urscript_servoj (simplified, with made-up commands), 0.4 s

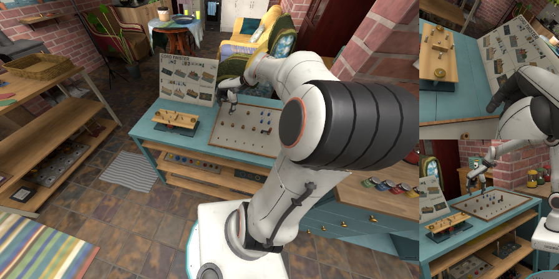R joints 12 4 107 24 54 -81, 618 5 161, 3 3 -100, 83 55 4, 40, tips 21 21 177, 22 104 178, 9 62 106, -14 57 94, -30 55 84. Torso joints 434. Base. Head -6 51. Camera 17 149 645, 62 -6 -78, -10 -100 0
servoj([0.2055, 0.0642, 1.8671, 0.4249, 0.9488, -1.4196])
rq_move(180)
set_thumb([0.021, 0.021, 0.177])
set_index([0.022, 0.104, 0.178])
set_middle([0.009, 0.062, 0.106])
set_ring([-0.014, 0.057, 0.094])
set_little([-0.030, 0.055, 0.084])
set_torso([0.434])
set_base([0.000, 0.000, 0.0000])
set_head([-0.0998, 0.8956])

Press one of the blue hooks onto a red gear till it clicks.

servoj([0.3574, 0.0668, 1.8627, 0.3994, 0.8862, -1.2974])
rq_move(211)
set_thumb([0.021, 0.033, 0.176])
set_index([0.022, 0.093, 0.177])
set_middle([0.009, 0.062, 0.104])
set_ring([-0.014, 0.057, 0.093])
set_little([-0.030, 0.056, 0.084])
set_head([-0.1011, 0.8954])
